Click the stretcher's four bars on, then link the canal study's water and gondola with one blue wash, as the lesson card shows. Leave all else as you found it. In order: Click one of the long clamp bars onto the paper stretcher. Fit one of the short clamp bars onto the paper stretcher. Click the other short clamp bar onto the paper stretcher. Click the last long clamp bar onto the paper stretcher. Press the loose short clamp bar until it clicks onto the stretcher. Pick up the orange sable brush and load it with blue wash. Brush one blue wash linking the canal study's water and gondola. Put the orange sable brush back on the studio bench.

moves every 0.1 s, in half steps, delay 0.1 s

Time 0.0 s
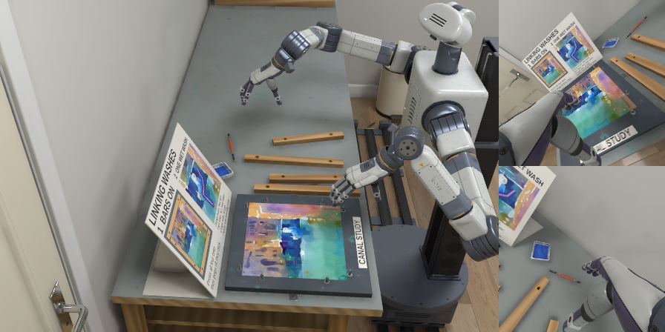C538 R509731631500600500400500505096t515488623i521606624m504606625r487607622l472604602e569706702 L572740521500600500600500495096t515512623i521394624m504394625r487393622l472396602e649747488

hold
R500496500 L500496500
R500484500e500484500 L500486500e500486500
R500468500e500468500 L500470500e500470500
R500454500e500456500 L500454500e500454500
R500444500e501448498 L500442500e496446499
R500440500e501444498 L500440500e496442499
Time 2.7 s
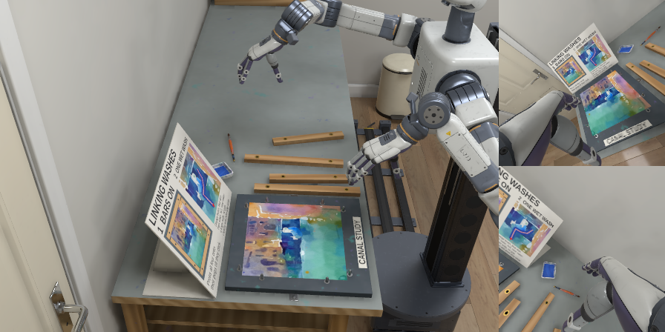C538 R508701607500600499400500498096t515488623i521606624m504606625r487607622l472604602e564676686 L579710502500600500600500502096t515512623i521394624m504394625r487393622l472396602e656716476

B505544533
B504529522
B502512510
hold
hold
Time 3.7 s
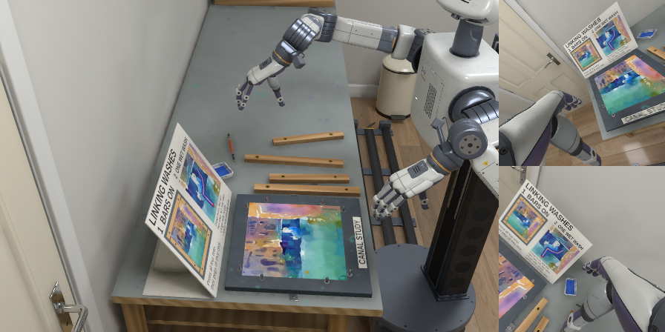C538 R508700577500600500401500489096t515488623i521606624m504606625r487607622l472604602e556675657 L587710477500600500599500510096t515512623i521394624m504394625r487393622l472396602e669716458

hold
hold
hold
R506500531 L503532506500508500500t500495501i500505501m500506500r500506500l500504502
R510500568 L506564517500516500500t500489501i500512501m500512500r500512500l500509505
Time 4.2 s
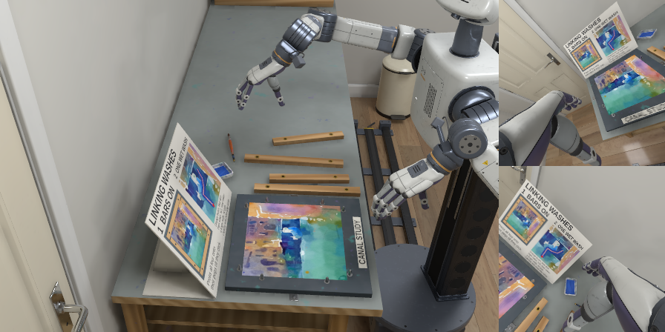C538 R508700577500600500401500489096t515488623i521606624m504606625r487607622l472604602e556675657 L587710478500600500599500510096t515512623i521395624m504394625r487393622l472396602e669716457

R513500604 L512594527500522500500t500488501i500514501m500512500r500512500l500507504
R516500615 L511604534500526500500t500487500i500511500m500512500r500512500l501506503
R517500620 L509612537500528500500t500488500i500511500m500512500r500512500l501510503
R516500619 L505612544500530500500t500488500i500511500m500512500r500512500l500511502e549554548
R515500621 L499604555500534500500t500488500i500511500m500512500r500512500l500512501e540536539
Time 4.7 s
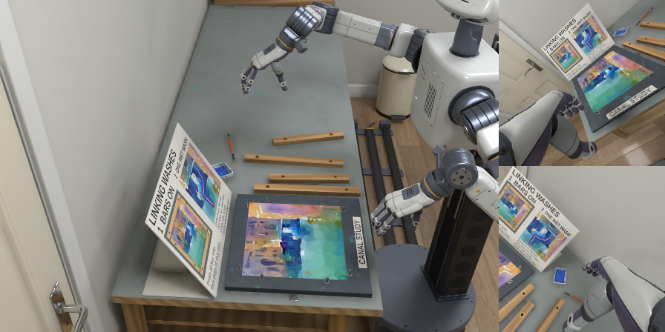C538 R512700605500600500401500489096t515488623i521606624m504606625r487607622l472604602e563678683 L589736486500600500599500488059t515490624i521417626m504416625r488416622l473413609e679734469

R516500622 L490596570500538500500t500496500i500501500m500501500r500506500
R516500622 L481578583499540502500t501480497i500509499m500505499r500505500l500506500
R516500622 L472562594499540502500t500498500i500504500m500505500r500503500l500504500
R515500621 L463544603502540501500t499500500m500505500
R516500619 L456528606502540501500t500491499i500507499m500503500
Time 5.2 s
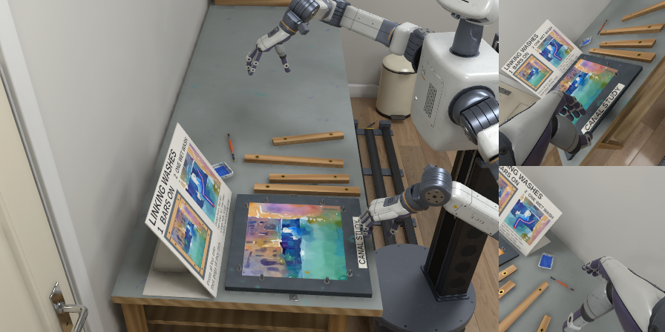C538 R516700631500600500401500489096t515488623i521606624m504606625r487607622l472604602e574682702 L585754504500600500591500459037t515478624i521426625m504425625r488424622l473422609e680736470

R515500612 L455514601502536501500t500501500i500500499m500501500
R516502603 L457506593500530500500i500498500e393470462
R513500599 L460502588500528500500t500507501e389514493
R513500599 L459500589502528501500e385554525
R514500606 L455500596502532501500e379572547
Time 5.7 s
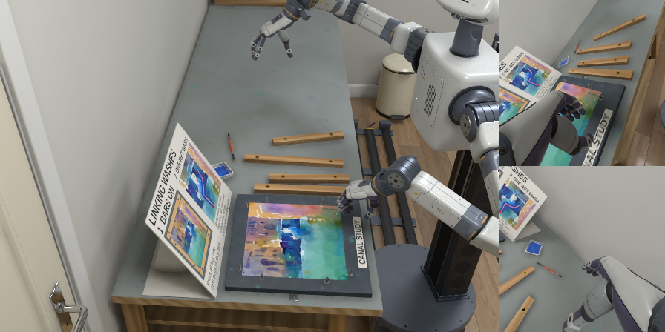C538 R519700657500600500401500489096t515488623i521606624m504606625r487607622l472604602e590685718 L576757527500600500576500436039t515480624i521426625m504426625r488425622l473423609e657730461

R514500614 L451500603500534500500e372570561
R514500614 L450500609500536500500
R513500599 L451500612500536500500
R512500573 L450502609500536500500
R505500540 L451502608502536501500
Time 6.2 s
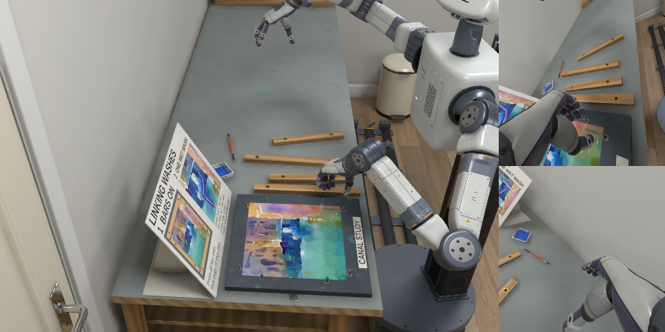C538 R523700684500600500401500489096t515488623i521606624m504606625r487607622l472604602e609688728 L563757555501600500552499415040t515481624i521426625m504426625r488425622l473423609e621747480

R501500514 L451502608502536501500
L450502609502534501500
L450502609500534500500
L452502610500536500500
L452500610501536503500
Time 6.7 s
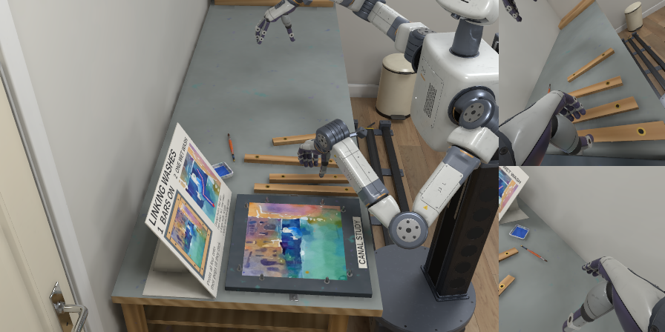C538 R523700686500600500401500489096t515488623i521606624m504606625r487607622l472604602e610688729 L552758579501600500528499404040t515481624i521426625m504426625r488425622l473423609e602748497

L452502610501536503500
L451502608502536501500
L451508608502536501500
L457518597502532501500
L471536568502522501500
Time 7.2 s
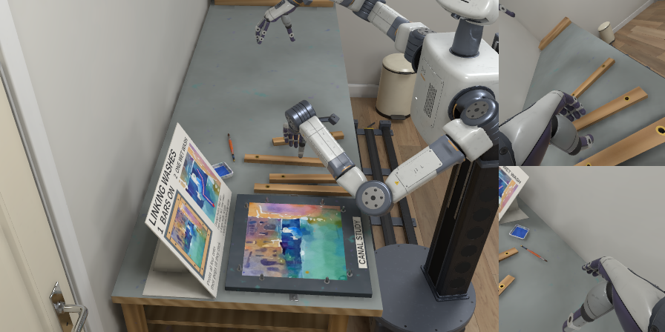C538 R523700686500600500401500489096t515488623i521606624m504606625r487607622l472604602e610688729 L540759605500600500497500400040t515481624i521426625m504426625r488425622l473423609e585742521

L484546537
L493534512502504501500
hold
hold
hold
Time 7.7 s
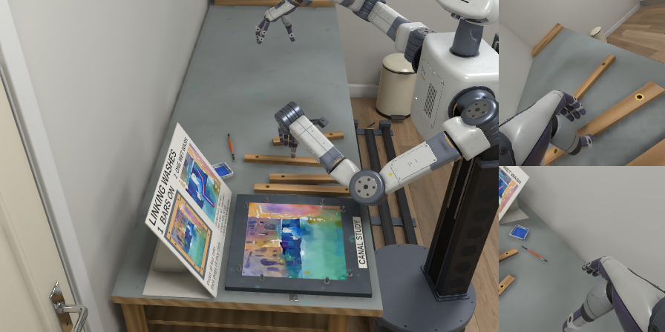C538 R523700686500600500401500489096t515488623i521606624m504606625r487607622l472604602e610688729 L537766612500600501489501401040t515480624i521426625m504426625r488425622l473423609e582740530

L500502500
hold
hold
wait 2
L500522500
L501542498497500501500
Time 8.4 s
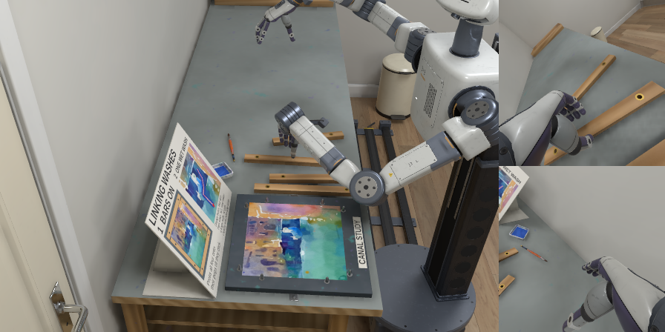C538 R523700686500600500401500489096t515488623i521606624m504606625r487607622l472604602e610688729 L537766612500600501489501401040t515480624i521426625m504426625r488425622l473423609e583741530

L501548498
L498536499
L500528500
L500520500
hold
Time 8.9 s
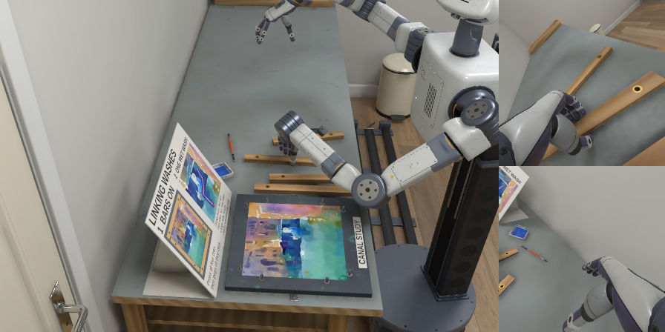C538 R523700686500600500401500489096t515488623i521606624m504606625r487607622l472604602e610688729 L536775612500600499489499401040t515480624i521426625m504426625r488425622l473423609e585744531

L500504500
hold
Lt500494500i500505500m500505500r500505500l500505500
hold
Lt500495500i500505500m500505500r500505500l500505500
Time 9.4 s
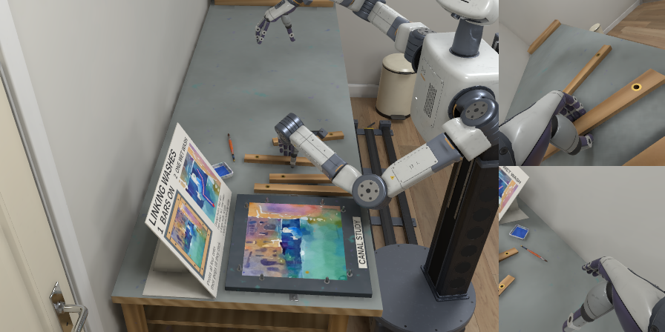C538 R523700686500600500401500489096t515488623i521606624m504606625r487607622l472604602e610688729 L537776612500600499489499401037t515479625i521427625m504427625r488426622l472424609e585744531

Lt500495500i500505500m500502500r500505500l500505500
Lt500496500i500505500m500499500r500505500l500505500
Lt500498500i500501500m500501500r500505500l500505500
Lt500493498i500503499m500502499r500502499
Lt501487496i500505498m500504499r500502499
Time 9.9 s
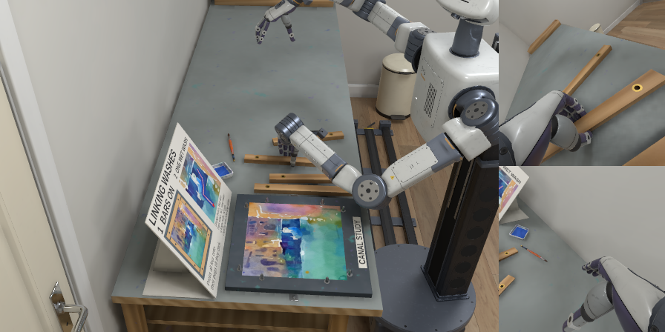C538 R523700686500600500401500489096t515488623i521606624m504606625r487607622l472604602e610688729 L537776612500600499489499401028t515475625i521432626m504431625r487433622l472433609e585744531

L500482500t501485496i500507498m500504499r500503499
L500452500i500508498m500504499r500502499l500501500
L496424491500494500500
L491412472500484500500m500504499l500501500
L485426450500474500500
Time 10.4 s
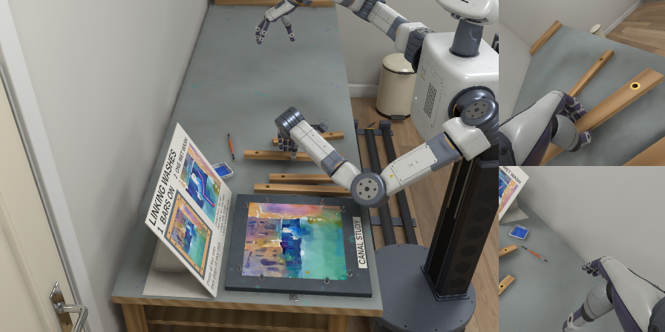C538 R523700686500600500401500489096t515488623i521606624m504606625r487607622l472604602e610688729 L536769611500600499490499400026t516473624i521432625m504432625r487433621l472435609e583742530

L481454432500466500500
L479484424501462498500
L476496420500460500500
L475498422500458500500
L475500422500458500500
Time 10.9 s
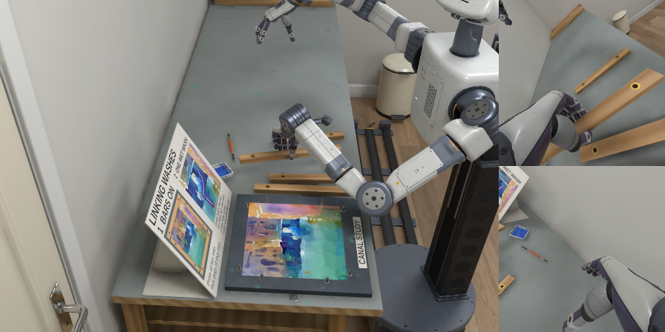C538 R523700686500600500401500489096t515488623i521606624m504606625r487607622l472604602e610688729 L532759596500600500518500402026t516473624i521432625m504432625r487433621l472435609e585741518

L475500422500460500500
L476500420500460500500
L476498420500460500500
L476500420500458500500
L475500422500460500500e526508466
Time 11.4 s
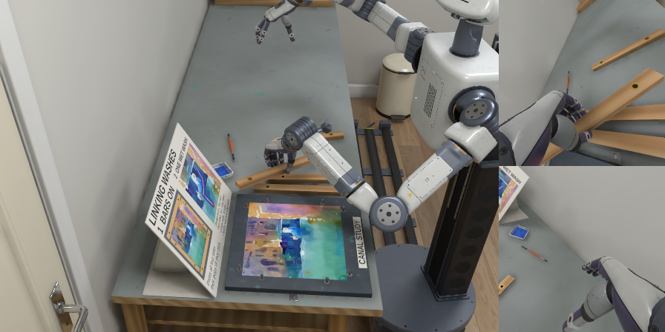C538 R523700686500600500401500489096t515488623i521606624m504606625r487607622l472604602e610688729 L525759575500600500553500415026t516473624i521432625m504432625r487433621l472435609e593743503

L475500422500460500500t499486496r501501500
L477500423500460500500
L475498422499460502500
L476498420499460502500
L476498420498458499500
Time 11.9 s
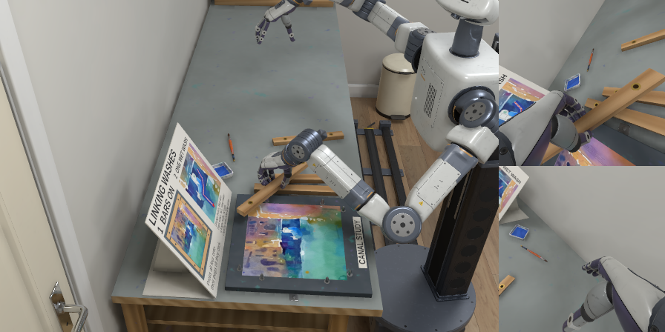C538 R523700686500600500401500489096t515488623i521606624m504606625r487607622l472604602e610688729 L519759556500600500578500438025t515473624i521432625m504432625r488432622l472435609e599744496

L472500420498458499500
L466500419500460500500
L453500416499460502500
L441500414500462500500
L427502413500464500500
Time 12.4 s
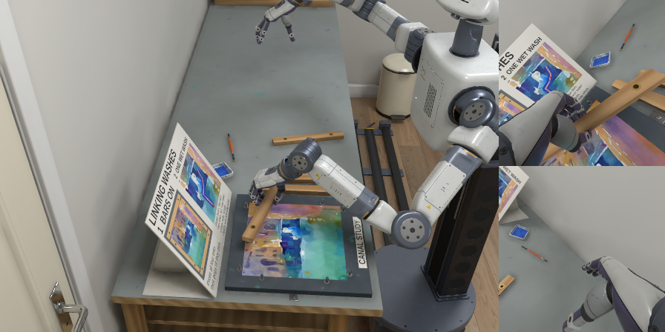C538 R523700686500600500401500489096t515488623i521606624m504606625r487607622l472604602e610688729 L511759536500600500595500467025t515473624i521432625m504432625r488432622l472435609e600742492

R500500500 L419504415499466502500
L428518432499472502500
L451536456499482502500
L476540477
L492524493
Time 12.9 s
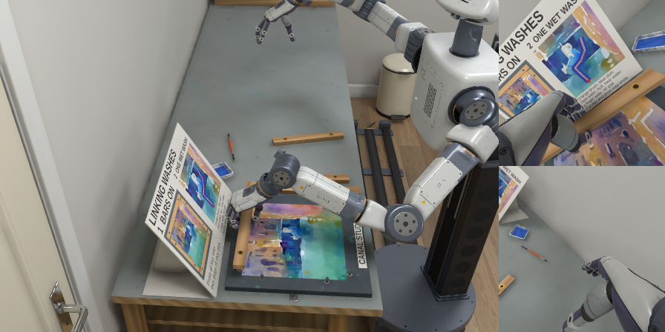C538 R523700686500600500401500489096t515488623i521606624m504606625r487607622l472604602e610688729 L496762520500600500599500489025t515473624i521432625m504432625r488432622l472435609e595739494

hold
hold
hold
L500500500500498500500
L500500500
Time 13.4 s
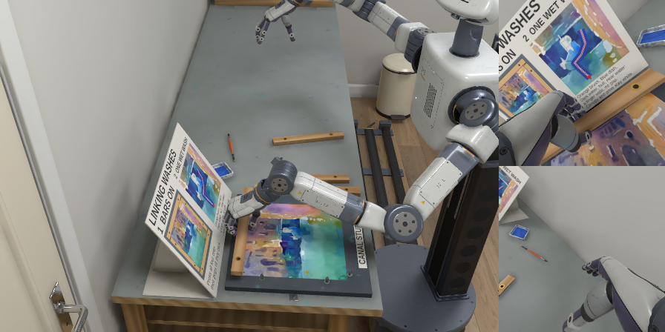C538 R523700686500600500401500489096t515488623i521606624m504606625r487607622l472604602e610688729 L495765519500600500599500489025t515473624i521432625m504432625r488432622l472435609e595740495

L502502501499498502500
L501506503499498502500
L502508501
L500510500
L500514500
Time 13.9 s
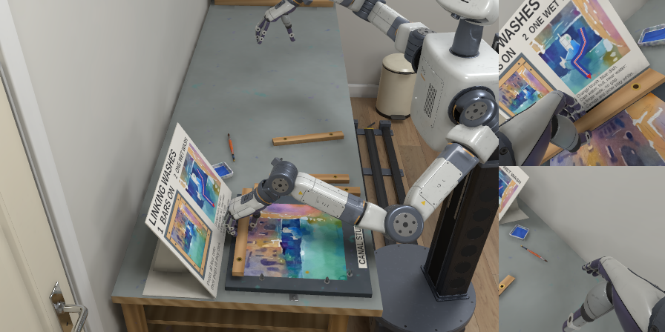C538 R523700686500600500401500489096t515488623i521606624m504606625r487607622l472604602e610688729 L495766520499600500600501491025t515473624i521432625m504432625r488432622l472435609e596740495

L500514500
L500510500
hold
hold
hold
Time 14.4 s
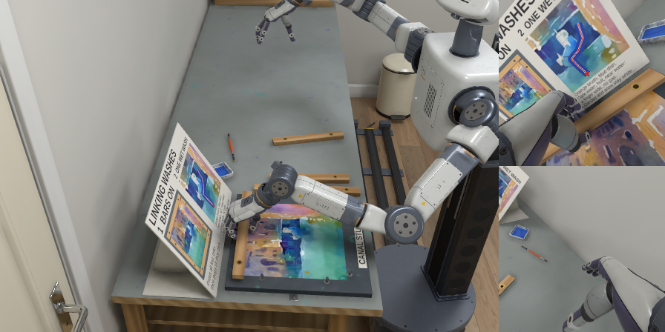C538 R523700686500600500401500489096t515488623i521606624m504606625r487607622l472604602e610688729 L495769520499600499600501491025t515473624i521432625m504432625r488432622l472435609e596741495

hold
hold
L502496501t501487496i499508498
hold
hold
L500500500
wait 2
L500502500t502477493i500513497m501507498r500503499
L500506500t504464485i499520493m501511496r500505499
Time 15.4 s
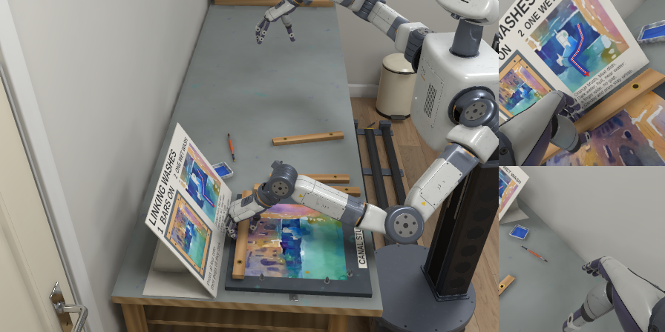C538 R523700686500600500401500489096t515488623i521606624m504606625r487607622l472604602e610688729 L495769520499600499600501491025t515473624i521432625m504432625r488432622l472435609e596741495

L500510500t504461482i499522492m500512495
L500512500i499523492m500513495r500506498l500501500
L500512500i500523492
L500512500500498500500
L500512500
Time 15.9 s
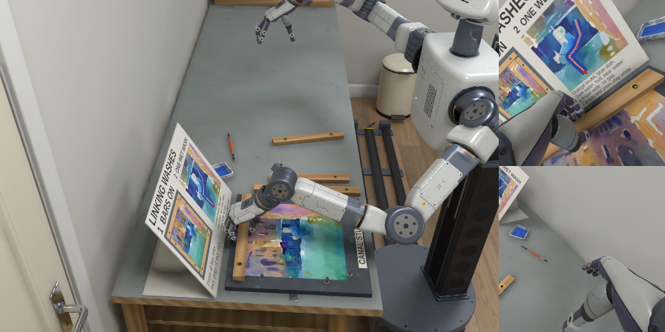C538 R523700686500600500401500489096t515488623i521606624m504606625r487607622l472604602e610688729 L495771520499600499600501491024t515471624i520433625m504433625r487433621l472436609e597742496

L500512500
L500516500
L500522500
L500526500
L500530500
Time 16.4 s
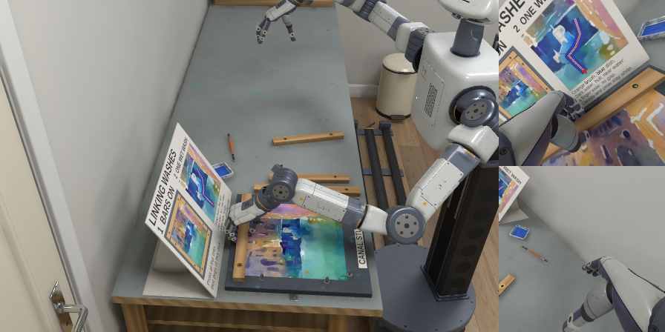C538 R523700686500600500401500489096t515488623i521606624m504606625r487607622l472604602e610688729 L495772520498600499600502492024t515471624i520433625m504433625r487433621l472436609e597742496

L500534500
L500540500t505461481i500522492m500512496r500505499
L496504500500500500500
L498502499499500497500
hold
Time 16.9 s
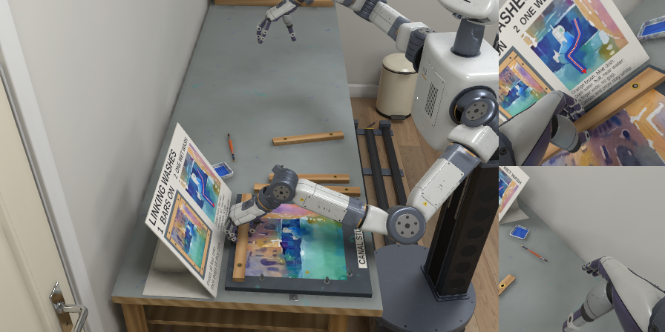C538 R523700686500600500401500489096t515488623i521606624m504606625r487607622l472604602e610688729 L495772520498600499600502491024t516472624i521434625m504434625r487433621l472436609e597743496

hold
hold
hold
L500500500
L502496501
hold
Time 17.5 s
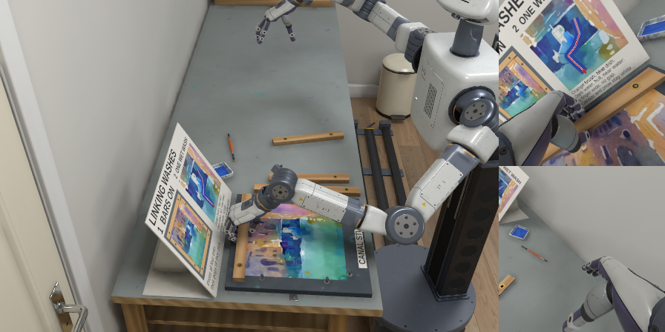C538 R523700686500600500401500489096t515488623i521606624m504606625r487607622l472604602e610688729 L495772520498600499600502491024t516472624i521433625m504433625r487433621l472436609e597742496

L500496500
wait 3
Lt502478493i499512497m500506498r500503499
Lt500499500i500500501m500501500r500500501
Lt500502500i500498500m500498500r500498500l500498500
Lt500503500i500496500m500496500r500496500l500495500
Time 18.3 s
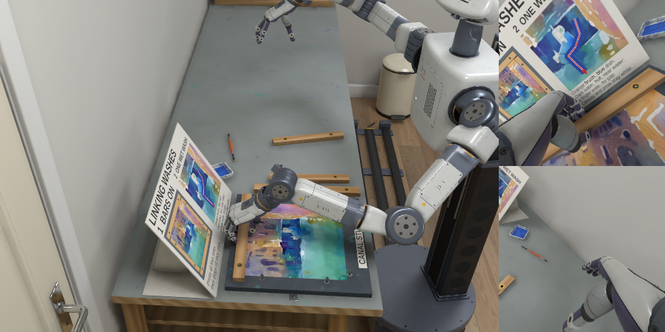C538 R523700686500600500401500489096t515488623i521606624m504606625r487607622l472604602e610688729 L495772520498600499600502491027t515474624i521432626m504432625r487432622l472436609e597742496

L502498501501500498500t500508499i500492499m500492499r500492499l500488500
Lt500508500m500494500r500494500l500489500
Lt500505500i500498500m500497500
Lt500501500
Lt500499500
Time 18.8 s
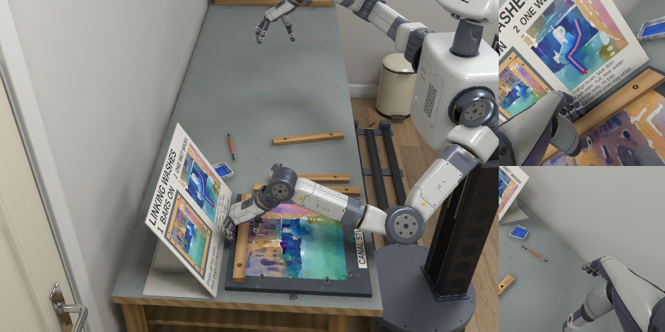C538 R523700686500600500401500489096t515488623i521606624m504606625r487607622l472604602e610688729 L495771520499600500600501491042t515482624i521425625m504425625r487425622l472424609e597742496

L500500500
L500498500
L500496500
L500478500
L503448504500502500500
L513432517500510500500
L531440538500524500500
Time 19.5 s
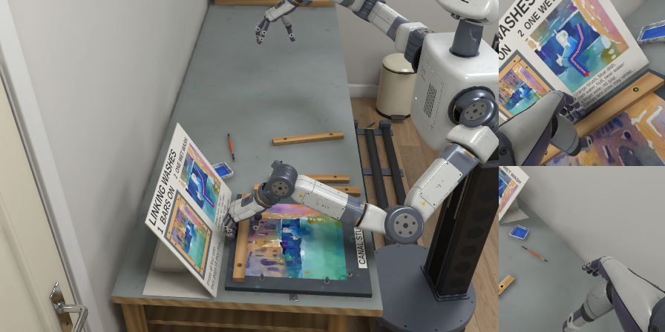C538 R523700686500600500401500489096t515488623i521606624m504606625r487607622l472604602e610688729 L495767520499600500600501491041t515481624i521426625m504425625r487425622l472423609e596741495

L546464558500536500500
L551484568500542500500
L553498569499544497500
L551502568499544497500
L551500568501544498500
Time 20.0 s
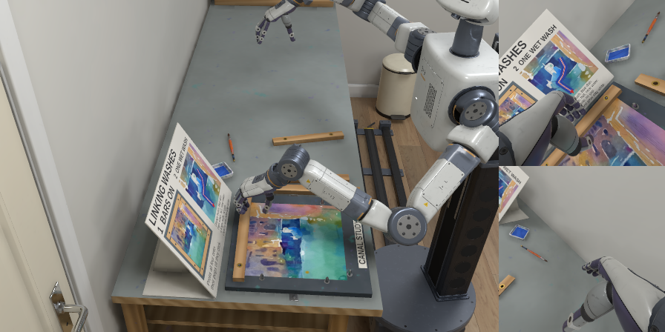C538 R523700686500600500401500489096t515488623i521606624m504606625r487607622l472604602e610688729 L506759534499600499592501461041t515481624i521426625m504425625r487425622l472423609e598741493

L553500569501544498500
L554500567501544498500
L551502568501542498500
L553502569501542498500
L553500569501542498500
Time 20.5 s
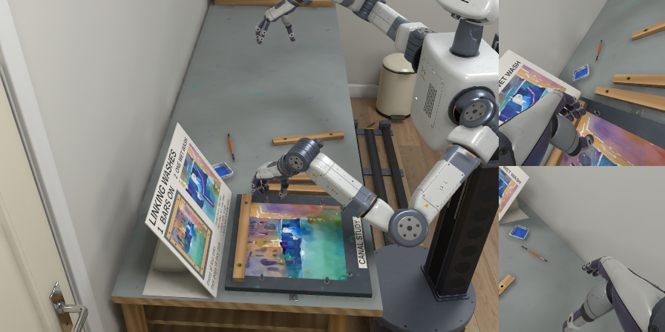C538 R523700686500600500401500489096t515488623i521606624m504606625r487607622l472604602e610688729 L519759551499600500572500431041t515481624i521426625m504425625r487425622l472423609e599743495

L551500568500544500500
L553500569500544500500
L551500568501544498500
L553500569501542498500
L551500568501542498500
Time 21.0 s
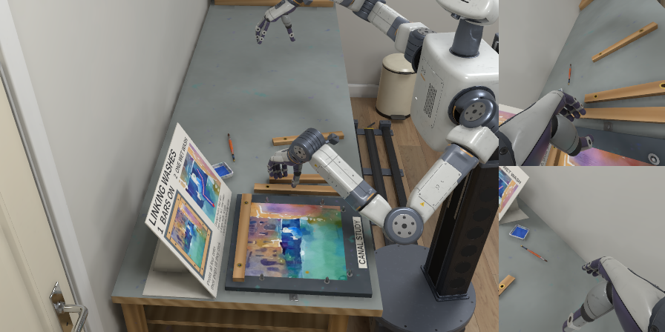C538 R523700686500600500401500489096t515488623i521606624m504606625r487607622l472604602e610688729 L531759566499600500546500411041t515481624i521426625m504425625r487425622l472423609e598744498

L551500568498542499500
L551502568500544500500
L553506569500544500500
L546520558501536498500
L532542541501526498500
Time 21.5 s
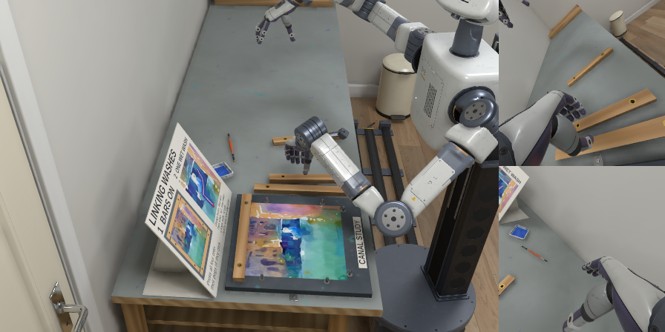C538 R523700686500600500401500489096t515488623i521606624m504606625r487607622l472604602e610688729 L543759582499600500511500401041t515481624i521426625m504425625r487425622l472423609e594745505

L518548521499514497500
L507530508
hold
hold
hold
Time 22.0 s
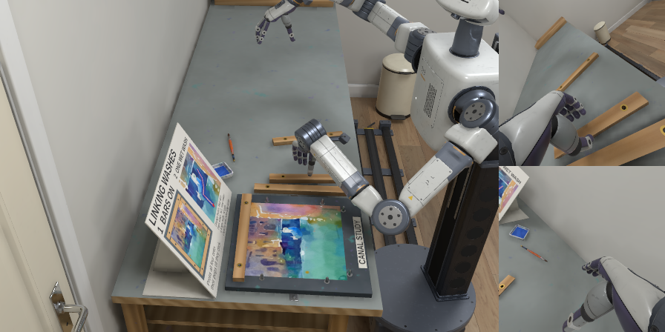C538 R523700686500600500401500489096t515488623i521606624m504606625r487607622l472604602e610688729 L548766588500600499499499400041t515481624i521426625m504425625r487425622l472423609e594748509

L501520498502500501500
L501540498
L501548498
L500538500
L500526500
L500518500
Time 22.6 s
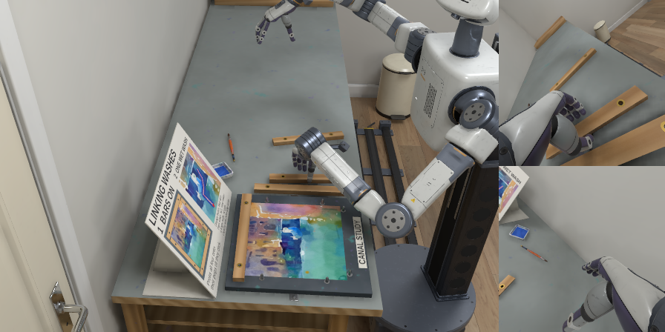C538 R523700686500600500401500489096t515488623i521606624m504606625r487607622l472604602e610688729 L548774588500600500499500400041t515481624i521426625m504425625r487425622l472423609e597750508

L500510500
hold
hold
Lt500496500i500505500m500505500r500505500l500505500
hold
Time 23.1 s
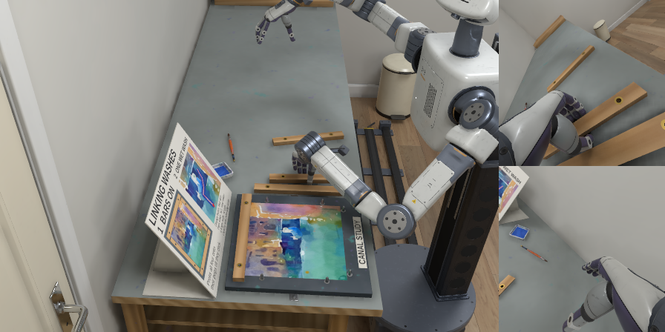C538 R523700686500600500401500489096t515488623i521606624m504606625r487607622l472604602e610688729 L548776588500600500499500400039t515480624i521427625m504426625r487426622l472424609e598751508

Lt500496500i500505500m500505500r500505500l500505500
Lt500497500i500505500m500505500r500505500l501505500
Lt499497500i500505500m500505500r500505500l501505500
Lt499497500i500506500m500505500r500505500l500505500
Lt500501500i500500499m500502500r500506500l500505500
